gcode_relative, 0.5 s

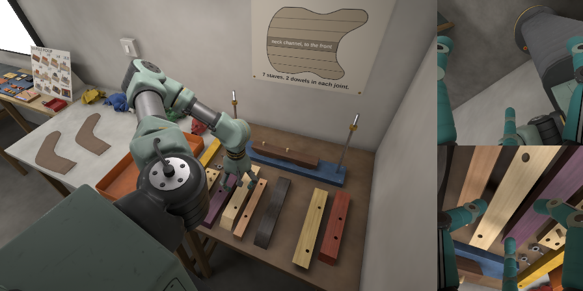R 150 -517 84, 0 0 -100, 99 16 0, 67, tips 0 -41 147, 36 21 146, -36 21 146. L 340 177 532, 0 0 -100, 0 -100 0, 142, tips 0 82 147, 71 -41 147, -71 -41 147. Base. Camera -165 -105 787, 49 -52 -70, -80 -59 -11

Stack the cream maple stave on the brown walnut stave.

T1 G91 G1 X1.7 Y0.4 Z-46.6 A0.0 B0.0 C0.0 S67.4
T2 G91 G1 X0.0 Y0.3 Z0.0
